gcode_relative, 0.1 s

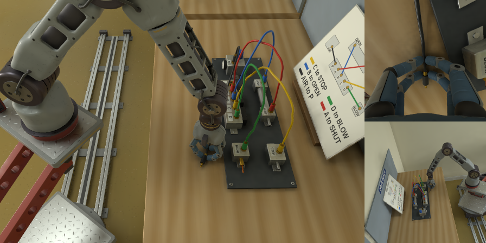R 494 -459 11, 0 -1 -100, 22 -98 1, 2, tips 19 -10 142, 18 8 142, -18 12 143, -18 -13 143. Base. Camera 18 -694 828, 51 36 -78, 58 -82 0

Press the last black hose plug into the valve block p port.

G91 G1 X0.0 Y-0.1 Z-0.6 A0.0 B0.0 C0.0 S0.0
